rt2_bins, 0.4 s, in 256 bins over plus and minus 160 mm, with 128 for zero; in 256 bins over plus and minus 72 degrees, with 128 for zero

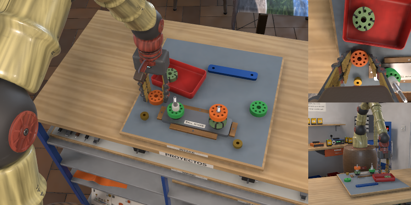R 604 73 41, 0 0 -100, 11 -99 0, 48. Camera 9 -295 868, 53 34 -78, 44 -90 -9

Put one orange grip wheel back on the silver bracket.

0 127 125 158 128 128 128 177
